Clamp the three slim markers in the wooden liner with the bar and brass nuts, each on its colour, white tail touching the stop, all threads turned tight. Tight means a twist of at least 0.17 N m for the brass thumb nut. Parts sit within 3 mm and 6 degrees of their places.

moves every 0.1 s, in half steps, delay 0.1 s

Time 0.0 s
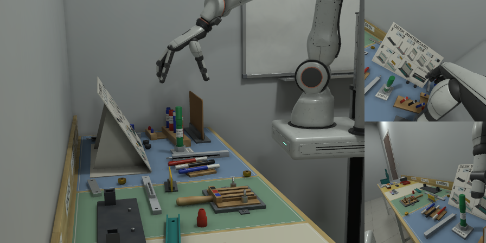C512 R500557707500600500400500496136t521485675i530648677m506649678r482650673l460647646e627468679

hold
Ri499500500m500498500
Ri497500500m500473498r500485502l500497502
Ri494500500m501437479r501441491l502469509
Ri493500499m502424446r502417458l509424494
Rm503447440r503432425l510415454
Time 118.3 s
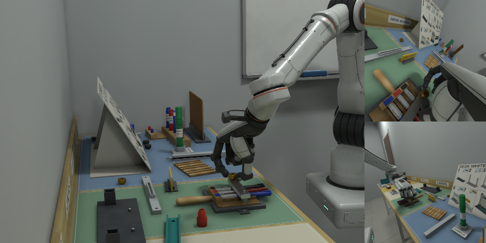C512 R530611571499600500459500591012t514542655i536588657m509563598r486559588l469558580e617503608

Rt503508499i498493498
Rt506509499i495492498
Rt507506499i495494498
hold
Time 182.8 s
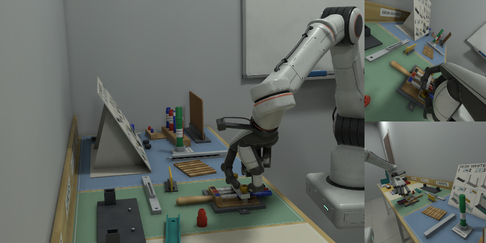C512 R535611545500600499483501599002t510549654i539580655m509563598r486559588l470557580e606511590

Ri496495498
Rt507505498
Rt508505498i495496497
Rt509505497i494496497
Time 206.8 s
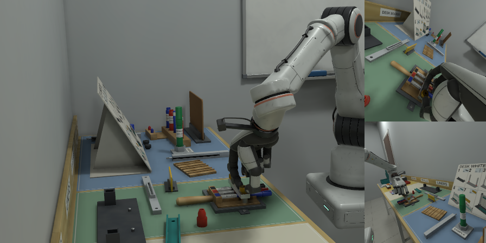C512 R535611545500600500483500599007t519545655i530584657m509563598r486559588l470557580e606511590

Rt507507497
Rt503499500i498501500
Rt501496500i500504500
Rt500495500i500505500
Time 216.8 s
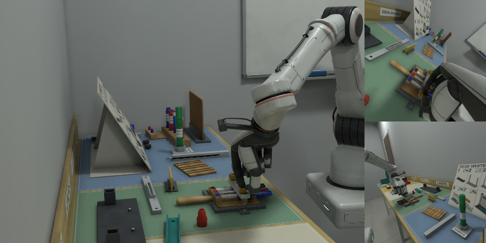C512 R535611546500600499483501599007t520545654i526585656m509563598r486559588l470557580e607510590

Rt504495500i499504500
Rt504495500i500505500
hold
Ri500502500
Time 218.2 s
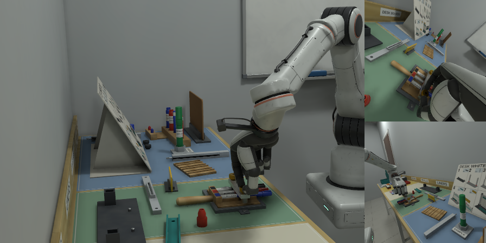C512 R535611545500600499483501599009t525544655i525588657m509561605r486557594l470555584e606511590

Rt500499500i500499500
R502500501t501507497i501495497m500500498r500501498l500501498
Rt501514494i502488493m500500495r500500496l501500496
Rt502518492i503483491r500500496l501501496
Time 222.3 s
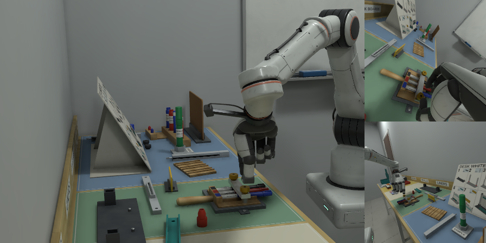C512 R535602545500600499505501600020t524538655i524596657m509562605r486556592l470556584e604512589

R525424517
R535432525
R541440530
R542448531
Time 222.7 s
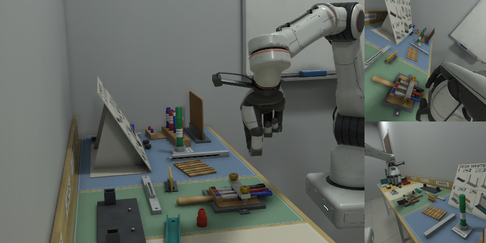C512 R541586549500600499505501600020t524538655i524596657m509562605r486557593l470556584e609508595

R536458526
R528470519
R521480516
R512488511
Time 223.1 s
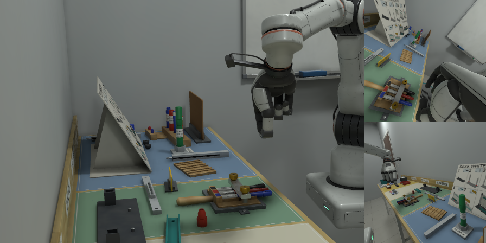C512 R549577554500600499505501600020t524538655i524596657m509562605r486557593l470556584e616504602

R503494506
R503498504
hold
hold
hold
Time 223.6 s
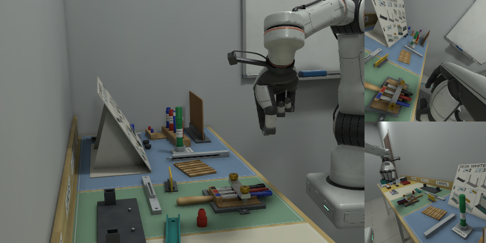C512 R550576555500600500505500600020t524538655i524596657m509562605r486557593l470556584e617504603

hold
R499500502
hold
hold
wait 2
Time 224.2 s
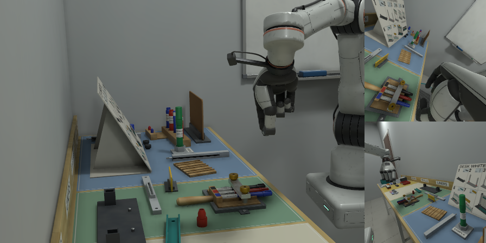C512 R549576555500600500505500600020t524538655i524596657m509562605r486557593l470556584e617504603

hold
hold
hold
hold
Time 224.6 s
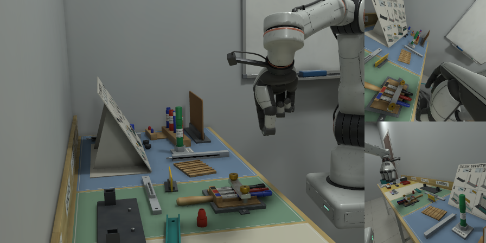C512 R549576555500600500505500600020t524538655i524596657m509562605r486557593l470556584e617504603

hold
hold
hold
hold
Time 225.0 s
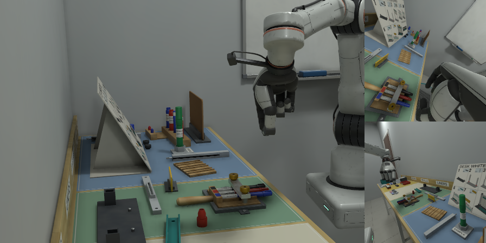C512 R549576555500600500505500600020t524538655i524596657m509562605r486557593l470556584e617504603

done
